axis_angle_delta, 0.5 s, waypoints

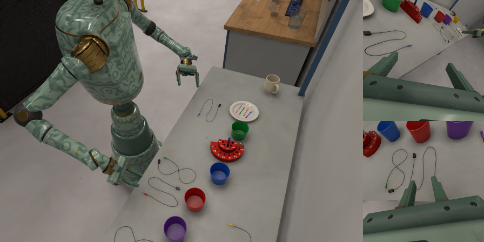R 204 -520 96, 74 -4 -67, -18 -98 -13, 35. L 393 101 118, 16 -90 -40, -89 -30 34, 110. Base. Camera 450 -994 1033, -6 66 -75, 100 7 -2

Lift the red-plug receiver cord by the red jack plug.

right position: -1.6 -1.1 -2.0; rotation: -0.38 0.60 -0.71 13.9; gripper: 3.2
left position: 0.0 0.0 0.0
